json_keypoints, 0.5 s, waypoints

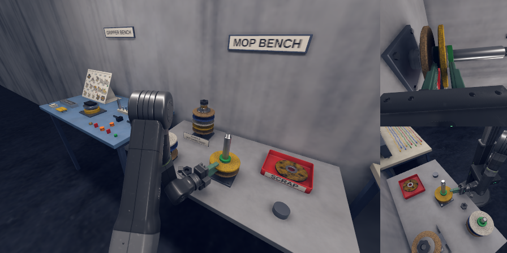R 288 -479 91, 6 -100 0, 0 0 100, 22. Camera -96 -55 633, 71 -51 -50, -58 -81 0
{"arm": {"points": [280.9, -359.7, 91.2, 288.2, -479.5, 70.6, 288.2, -479.4, 112.3]}}

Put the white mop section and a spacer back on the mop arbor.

{"arm": {"points": [314.1, -273.4, 98.1, 323.2, -393.0, 77.2, 323.4, -393.0, 118.9]}}
